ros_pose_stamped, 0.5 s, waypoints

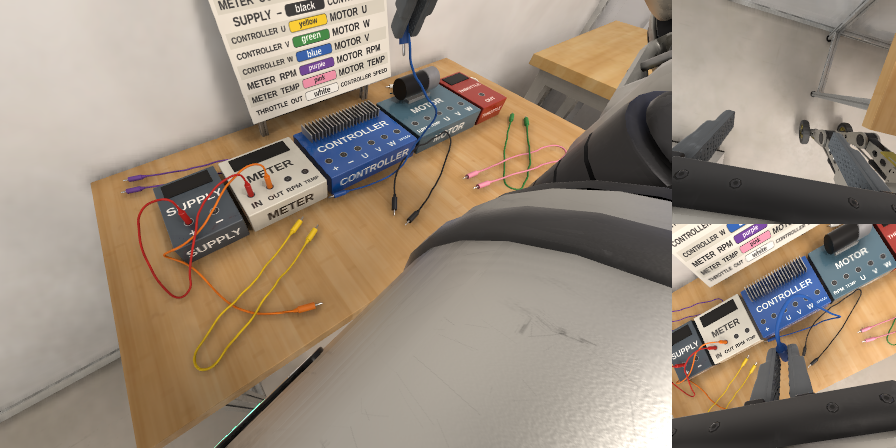R 328 -386 347, 38 -18 -91, -43 -90 0, 11. L 294 429 216, 20 -3 -98, -15 -99 0, 110. Base. Head -43 54. Camera 93 -49 479, 43 -39 -81, -68 -73 0
right_pose: {position: {x: 0.3282, y: -0.3864, z: 0.3468}, orientation: {x: 0.952, y: -0.216, z: 0.212, w: 0.049}}
right_gripper: {position: 0.0106}
left_pose: {position: {x: 0.2940, y: 0.4286, z: 0.2161}, orientation: {x: 0.992, y: -0.073, z: 0.099, w: 0.009}}
left_gripper: {position: 0.1100}
base: {forward: 0.0000, left: 0.0000, turn_left: 0.000}
head: {pan: -0.745, tilt: 0.949}

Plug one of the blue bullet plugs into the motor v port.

right_pose: {position: {x: 0.3192, y: -0.3850, z: 0.4462}, orientation: {x: 0.900, y: -0.174, z: 0.393, w: 0.076}}
right_gripper: {position: 0.0000}
left_pose: {position: {x: 0.2941, y: 0.4286, z: 0.2161}, orientation: {x: 0.992, y: -0.073, z: 0.099, w: 0.009}}
